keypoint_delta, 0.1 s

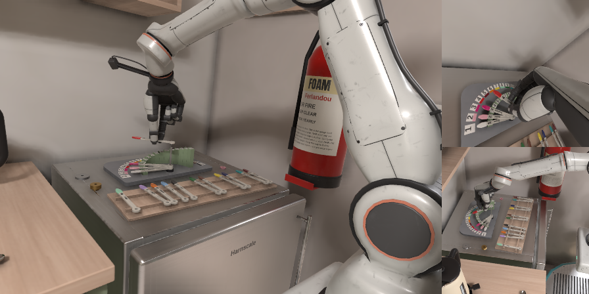R -180 201 869, 0 100 0, -1 0 100, 5, tips 21 53 177, 33 80 178, 9 79 178, -15 60 80, -31 59 72. Base. Camera 321, 3 24 97, 99 -11 0

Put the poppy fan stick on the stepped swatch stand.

R500502500500501504500501494t501515495i499493498m500492496r500500500l501500500 B500500500
